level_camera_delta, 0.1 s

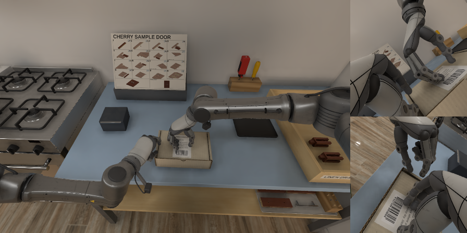R 35 579 416, 19 98 -10, -98 20 6, 38, tips 14 24 134, 25 78 135, 6 79 135, -11 79 132. L -73 574 397, 23 81 54, -31 59 -74, 10, tips 16 -33 134, 16 -71 135, 7 -47 80, -11 -43 71. Base. Camera 670, 0 70 71, 100 0 0

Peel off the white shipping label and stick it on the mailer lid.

R501496483499500499504t500500500i500500500m502507502r500500499 L500498501500500500517t497517502i500500500m500500500r500500500 B500500500
